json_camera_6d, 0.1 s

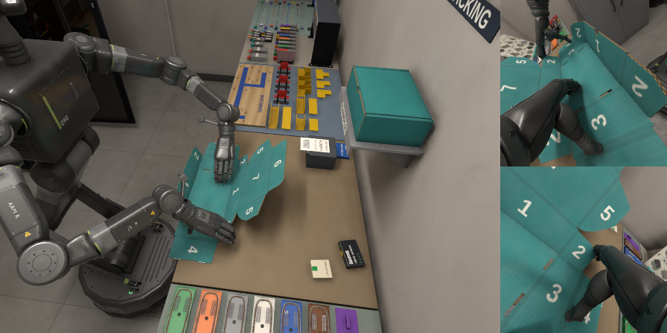R -125 218 971, -1 69 72, 100 5 -3, 96, tips 15 -23 117, 18 119 116, 4 116 120, -12 117 116, -28 113 96. L -113 8 1194, -2 71 71, 13 -70 70, 96, tips 17 22 117, 21 -116 119, 4 -116 120, -12 -116 116, -28 -113 96. Base. Camera 1733, 2 -69 -72
{"right": {"position": [-0.125, 0.218, 0.971], "rotation": [0.062, -0.721, 0.690, 0.998, 0.055, -0.032], "gripper": 0.096, "thumb": [0.015, -0.023, 0.117], "index": [0.018, 0.119, 0.116], "middle": [0.004, 0.116, 0.120], "ring": [-0.012, 0.117, 0.116], "little": [-0.028, 0.113, 0.096]}, "left": {"position": [-0.113, 0.008, 1.194], "rotation": [-0.992, -0.101, 0.077, 0.126, -0.700, 0.703], "gripper": 0.096, "thumb": [0.017, 0.022, 0.117], "index": [0.021, -0.116, 0.119], "middle": [0.004, -0.116, 0.120], "ring": [-0.012, -0.116, 0.116], "little": [-0.028, -0.113, 0.096]}, "base": [0.000, 0.000, 0.000]}

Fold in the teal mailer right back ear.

{"right": {"position": [-0.152, 0.220, 0.970], "rotation": [-0.116, -0.723, 0.681, 0.993, -0.069, 0.096], "gripper": 0.096, "thumb": [0.015, -0.023, 0.117], "index": [0.021, 0.116, 0.119], "middle": [0.004, 0.116, 0.120], "ring": [-0.012, 0.117, 0.116], "little": [-0.028, 0.114, 0.096]}, "left": {"position": [-0.118, 0.018, 1.206], "rotation": [-0.991, -0.113, 0.070, 0.130, -0.719, 0.683], "gripper": 0.096, "thumb": [0.017, 0.016, 0.119], "index": [0.021, -0.116, 0.119], "middle": [0.003, -0.113, 0.123], "ring": [-0.013, -0.116, 0.116], "little": [-0.028, -0.113, 0.096]}, "base": [0.000, 0.000, 0.000]}
